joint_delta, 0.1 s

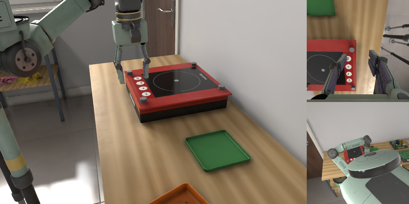R joints -14 112 68 122 60 96 6, 435 -292 164, 0 0 -100, -87 50 -1, 60. Torso joints 609. Base. Camera 15 -794 441, 61 62 -50, 70 -72 -3

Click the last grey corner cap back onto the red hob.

R491527441504442524475500 B500500500
